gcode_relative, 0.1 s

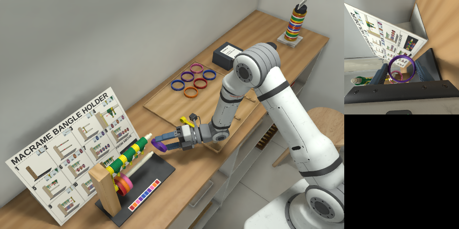R 568 231 103, 42 88 -21, 0 -23 -97, 68. Base. Camera 15 547 1015, 54 -36 -76, -56 -83 0

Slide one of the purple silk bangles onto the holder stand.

G91 G1 X-4.8 Y6.4 Z0.5 A2.8 B2.4 C-1.4 S57.9
